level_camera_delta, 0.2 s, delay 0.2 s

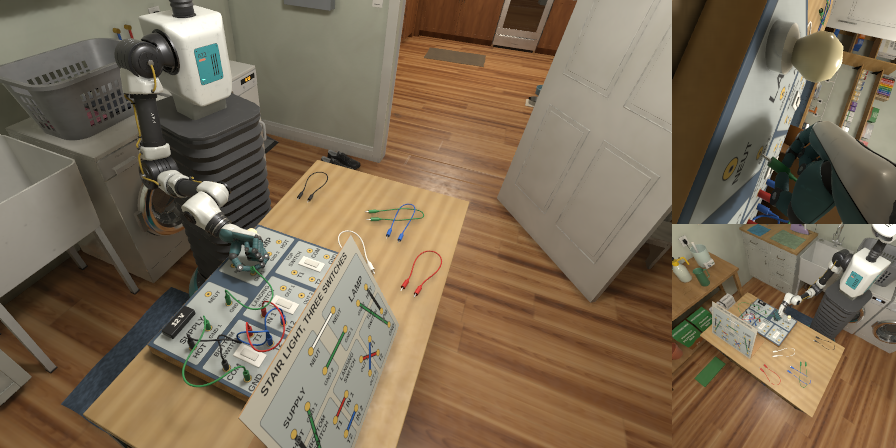R -197 756 635, 29 47 -84, 93 8 36, 1, tips 19 35 106, 19 57 107, 6 45 63, -10 43 56, -22 41 51. Base. Camera 830, 2 67 74, 100 -3 0

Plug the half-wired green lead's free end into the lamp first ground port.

R500504500500500500499t501511495i503487491m500499501r500499501l500500500 B500500500
